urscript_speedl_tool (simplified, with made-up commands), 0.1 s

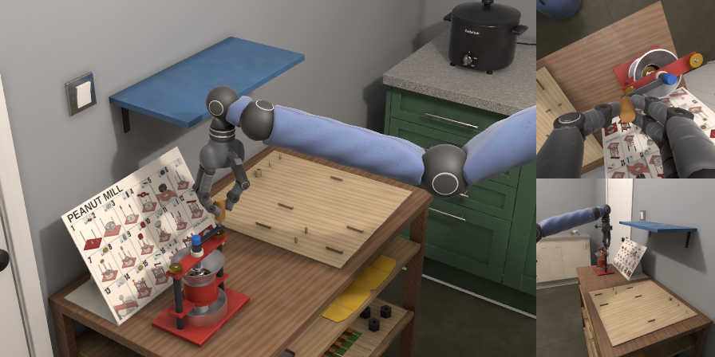R -125 1063 1688, -5 100 -5, -89 -7 -45, 13, tips 0 -19 176, 15 17 178, -15 17 178. Base. Camera 2129, -1 51 86, 100 1 0

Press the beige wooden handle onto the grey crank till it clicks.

speedl(in_tool([0.000, 0.006, 0.017, 0.00, 0.00, 0.00]), a=5)
rq_move(255)
set_thumb([0.000, 0.000, 0.000])
set_index([0.000, 0.000, 0.000])
set_middle([0.000, 0.000, 0.000])
set_base([0.000, 0.000, 0.00])
